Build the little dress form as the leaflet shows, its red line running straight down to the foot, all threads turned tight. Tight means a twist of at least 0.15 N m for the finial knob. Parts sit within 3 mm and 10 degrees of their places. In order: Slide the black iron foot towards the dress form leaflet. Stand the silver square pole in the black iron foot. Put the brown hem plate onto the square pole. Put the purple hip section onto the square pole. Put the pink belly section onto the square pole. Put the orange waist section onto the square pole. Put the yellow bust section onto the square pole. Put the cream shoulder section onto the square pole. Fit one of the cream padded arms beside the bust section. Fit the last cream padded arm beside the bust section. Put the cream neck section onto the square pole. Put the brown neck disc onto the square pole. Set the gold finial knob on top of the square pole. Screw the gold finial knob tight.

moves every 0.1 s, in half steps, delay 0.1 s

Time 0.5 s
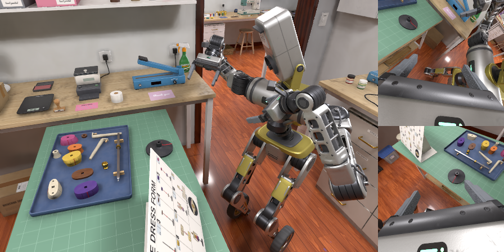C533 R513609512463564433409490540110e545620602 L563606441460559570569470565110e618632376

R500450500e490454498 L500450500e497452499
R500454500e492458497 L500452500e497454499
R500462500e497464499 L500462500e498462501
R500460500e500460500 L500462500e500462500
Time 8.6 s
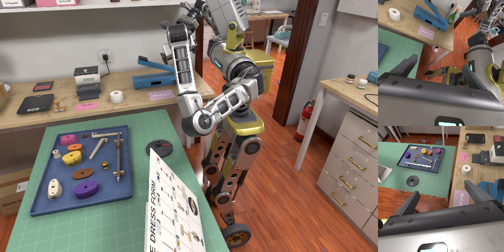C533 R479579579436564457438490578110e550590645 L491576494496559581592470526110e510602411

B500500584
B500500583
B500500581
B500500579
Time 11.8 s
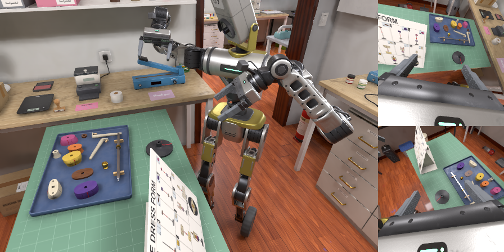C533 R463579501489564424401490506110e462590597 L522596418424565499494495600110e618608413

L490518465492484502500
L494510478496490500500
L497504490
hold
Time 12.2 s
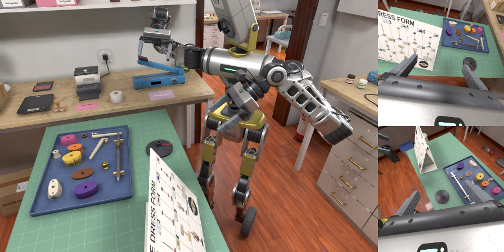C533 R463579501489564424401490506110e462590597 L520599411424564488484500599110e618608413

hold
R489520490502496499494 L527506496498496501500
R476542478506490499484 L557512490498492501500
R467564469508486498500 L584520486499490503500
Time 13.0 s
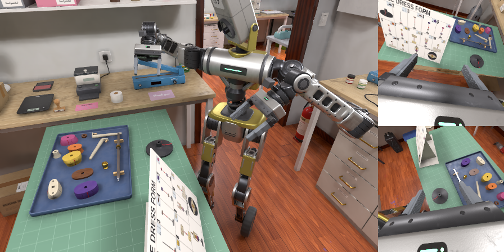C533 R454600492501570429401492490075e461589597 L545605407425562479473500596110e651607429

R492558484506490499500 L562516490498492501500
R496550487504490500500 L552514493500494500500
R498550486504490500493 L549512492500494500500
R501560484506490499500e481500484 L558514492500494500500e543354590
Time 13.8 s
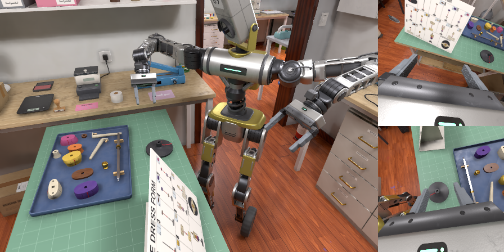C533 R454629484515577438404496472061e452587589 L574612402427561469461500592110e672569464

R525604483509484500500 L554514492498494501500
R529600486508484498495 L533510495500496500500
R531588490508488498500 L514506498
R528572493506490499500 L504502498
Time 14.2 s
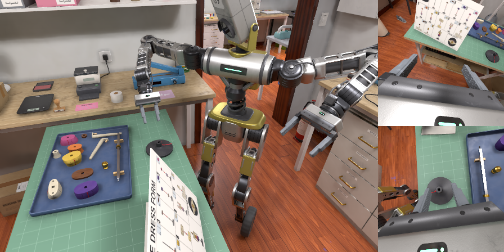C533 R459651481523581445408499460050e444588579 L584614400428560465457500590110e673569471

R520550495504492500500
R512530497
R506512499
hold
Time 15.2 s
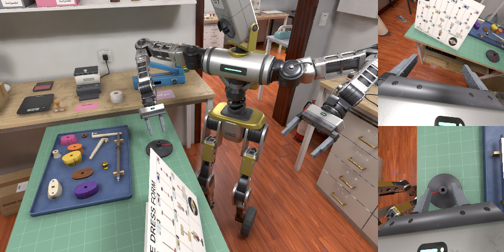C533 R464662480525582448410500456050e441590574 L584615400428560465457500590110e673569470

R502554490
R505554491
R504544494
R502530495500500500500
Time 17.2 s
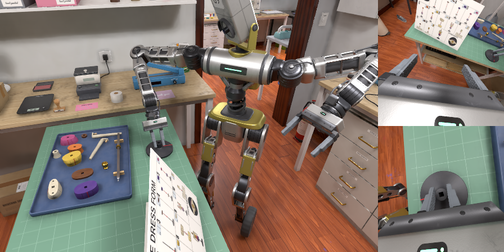C533 R465677473518583448405501469028e435598560 L584614401428560465457500590110e673569470

R505494436496530500504e487522444
R506492437496532500492
R505500445500532500500
R502502463499524498500
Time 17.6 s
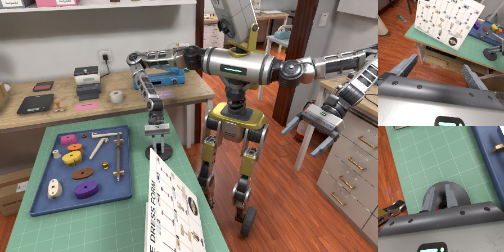C533 R466676459505582443400500491020e433603548 L584615400428560465457500590110e673569470

R501500484499512498500
hold
hold
R500500500500500500529
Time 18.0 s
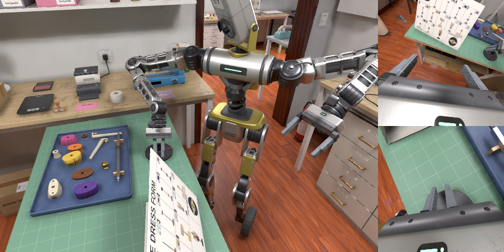C533 R466676456501582443400501500020e433605546 L584615400428560465457500590110e673569470

hold
hold
hold
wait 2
R501474506
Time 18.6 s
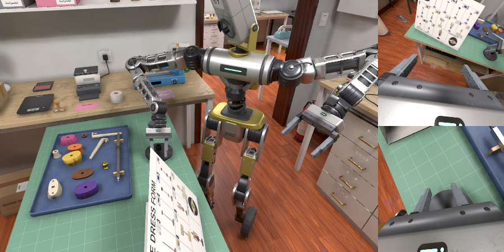C533 R466676456501582443400501500049e433605546 L584615400428560465457500590110e673569470

R500446513
R498426523502506499500
R497422530506514499500
R497450530512524497500
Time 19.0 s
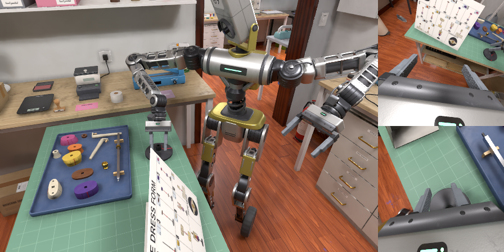C533 R466664459499582443400501503049e433599553 L584615400428560465457500590110e673569470

R497486526513530496500
R495504522515534495500
R494508525516536497500
R497506526516536497500
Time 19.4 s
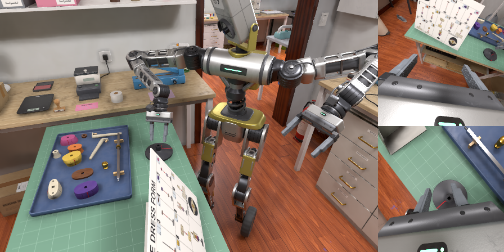C533 R465660465490588454403503526049e433599550 L584615400428560465457500590110e673569470

R497506526515534495500
R498506523513532496500
R496504520512528497500e498498481
R498504514510518497500
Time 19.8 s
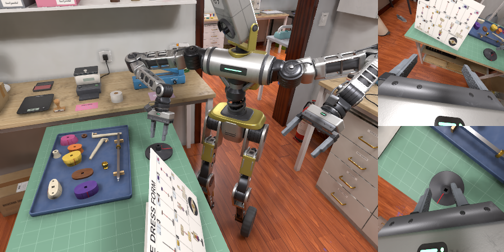C533 R464661471483593467413501549049e432600546 L584615400428560465457500590110e673569470

R497502508506512499500
R500502504
hold
hold
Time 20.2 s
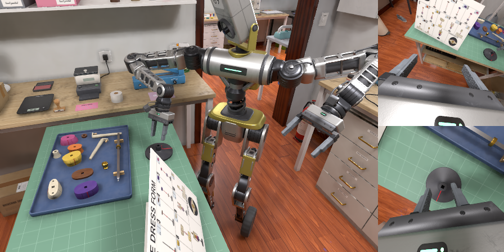C533 R464662472481594472417500556049e432600545 L584615400428560465457500590110e673569470

hold
hold
R496522497
R493544495
R493556495
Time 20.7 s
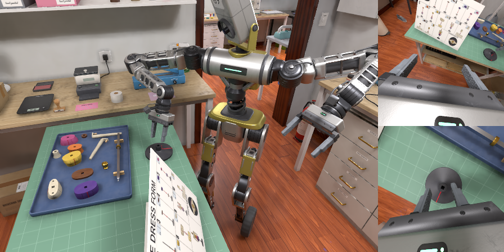C533 R463666472481594472417500556049e432601545 L584615400428560465457500590110e673569470

R495554494
R496544495
R496532495
R499518498
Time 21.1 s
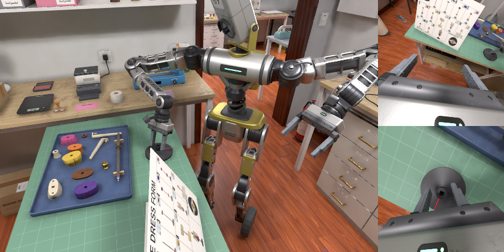C533 R462675471481594472417500556049e432605543 L584615400428560465457500590110e673569470

R500504500
hold
R500500500500500500471
R500500500
hold
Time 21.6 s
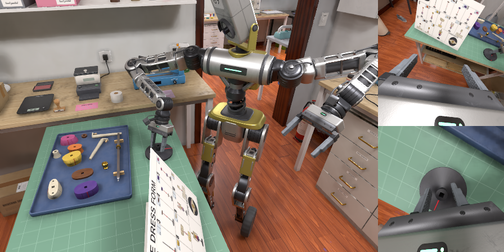C533 R462677470481594472417500556029e433605543 L584615400428560465457500590110e673569470

hold
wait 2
R502500486500508500490
R503500470500518500500
R505500451498528501500
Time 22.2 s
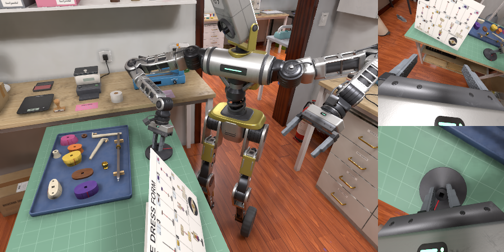C533 R462677470480594474419499559028e433607539 L584614401428560465457500590110e673569470

R505498440498534501500e507518426
R507496432496536502500
R506494433496536502500
R507492437496534500500
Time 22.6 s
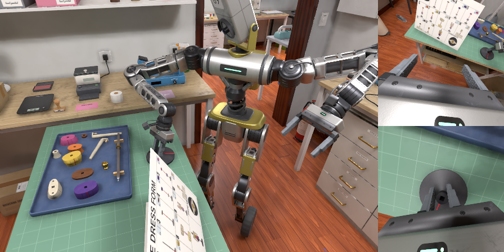C533 R463678459474594480436499577027e435611524 L584615400428560465457500590110e673569470

R511492439496534500500
R517500443499534498500
R507500463500524500500
hold
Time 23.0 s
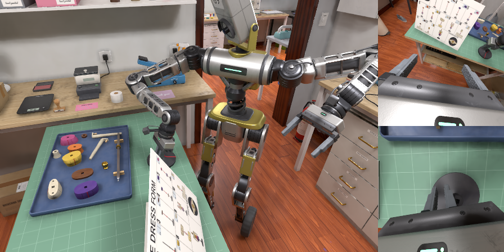C533 R465677448469594485455500589017e439614513 L584615400428560465457500590110e673569470

hold
R500500500499500498503
hold
hold
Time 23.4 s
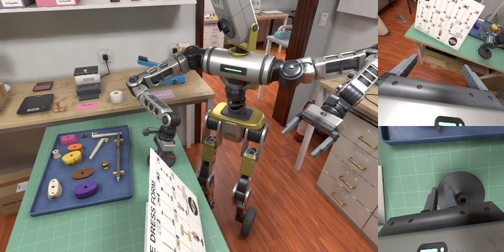C533 R465677447469594486459500591020e440614511 L584615400428560465457500590110e673569470

R500500500500500500529
hold
hold
hold
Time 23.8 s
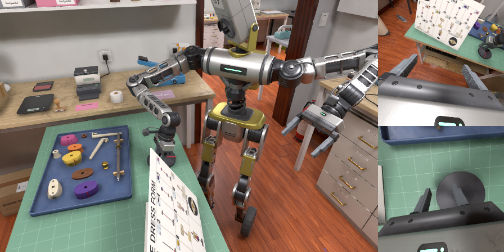C533 R465677447469594486459500591049e440614512 L584615400428560465457500590110e673569470

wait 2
R503474501
R507446505
R511424513
R512422525500498500500
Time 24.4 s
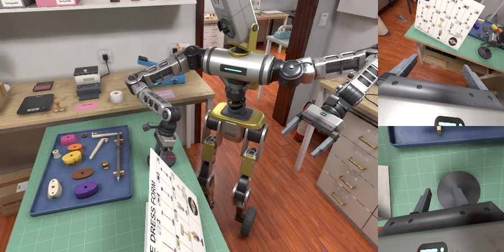C533 R466669447469594486459500591049e439612512 L584615400428560465457500590110e673569470

R513452547500496500500
R512490563500496500500
R508508554
R505506533500498500500
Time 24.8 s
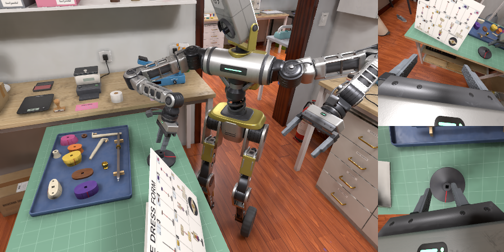C533 R469661458470594485457501590049e436609517 L584615400428560465457500590110e673569470

R502504514
R500502504
hold
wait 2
R497522499
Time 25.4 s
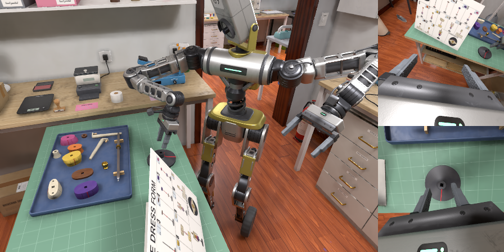C533 R469662461470594485456501590049e435609521 L584615400428560465457500590110e673569470

R495546498501500502500
R492556497
R494556496e504514500
R495546498
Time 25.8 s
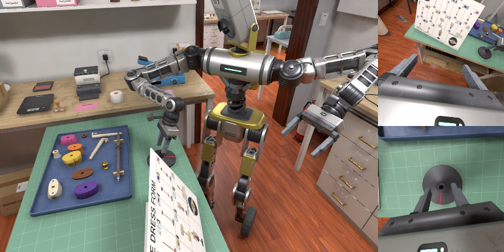C533 R468671460469594485456500590049e436613521 L584615400428560465457500590110e673569470

R496532500
R498516501
hold
hold
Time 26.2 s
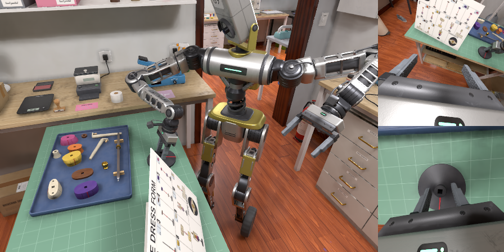C533 R467677460469594485456500590049e436614521 L584615400428560465457500590110e673569470

R500500500502500499465
hold
hold
hold
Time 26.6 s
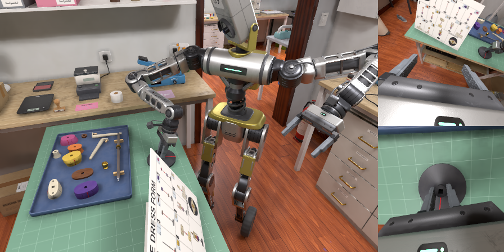C533 R467677460469594486456500590028e437614521 L584615400428560465457500590110e673569470

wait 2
R504500489500508500500
R510500475501518502500
R516500459498526501500
R522500445497528499500
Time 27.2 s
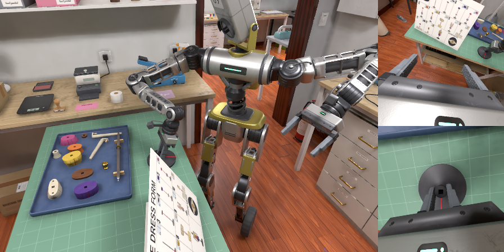C533 R468677456467594489467499595027e439616515 L584614401428560465457500590110e673569470

R518500449500530500500
R515500448500530500500
R512498450500532500500
R510498447500532500500
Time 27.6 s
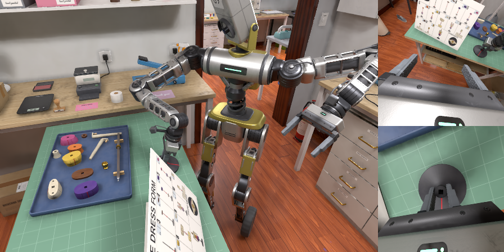C533 R472677447466594498490499600027e445619504 L584614400428560465457500590110e673569470

R505498446498530501500
R502500448498530501500
R497498448500532500500
R495498447500532500500
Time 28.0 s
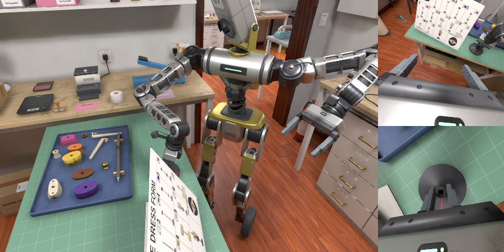C533 R472677438466594504511499599027e450620497 L584614400428560465457500590110e673569470

R492498451500530500500
R492498455500528500500
R492498464500522500500
R492498475500514500500
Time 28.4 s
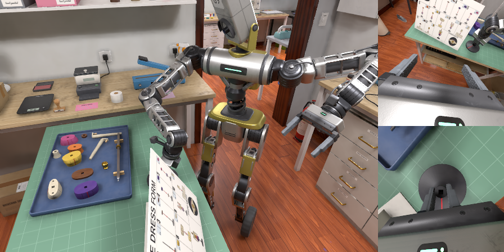C533 R471677428468594512533499594027e459620487 L584615400428560465457500590110e673569470

R496498487500508500500
hold
hold
R500500500
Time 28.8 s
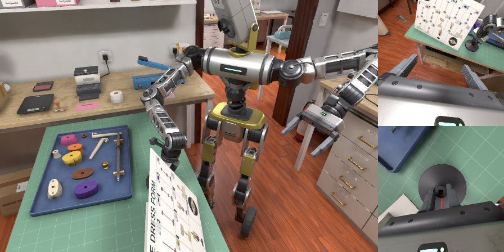C533 R471677427468594513537499593027e460620486 L584615400428560465457500590110e673569470

hold
hold
hold
R499500498502500499522
hold
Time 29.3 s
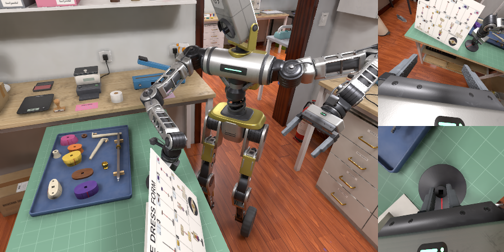C533 R470677427468594513537500593039e460620486 L584615400428560465457500590110e673569470

hold
hold
hold
hold
R503476496498500501500
